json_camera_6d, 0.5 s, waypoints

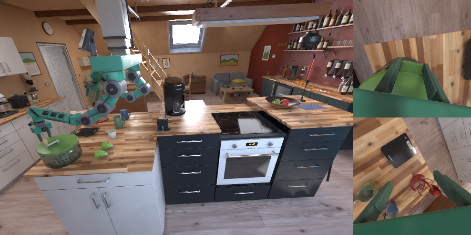R -861 -203 1455, -38 84 38, -89 -45 10, 104. L -1031 173 1137, -12 87 48, 36 -41 84, 50. Base. Camera 753, -4 -90 -42
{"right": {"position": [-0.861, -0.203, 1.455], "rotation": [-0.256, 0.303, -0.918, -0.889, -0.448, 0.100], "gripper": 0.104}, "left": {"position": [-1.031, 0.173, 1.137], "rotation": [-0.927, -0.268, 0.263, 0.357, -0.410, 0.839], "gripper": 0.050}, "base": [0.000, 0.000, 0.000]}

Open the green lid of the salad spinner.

{"right": {"position": [-0.860, -0.202, 1.455], "rotation": [-0.256, 0.303, -0.918, -0.889, -0.448, 0.100], "gripper": 0.104}, "left": {"position": [-1.002, 0.082, 1.079], "rotation": [-0.903, -0.373, 0.212, 0.366, -0.412, 0.835], "gripper": 0.045}, "base": [0.000, 0.000, 0.000]}
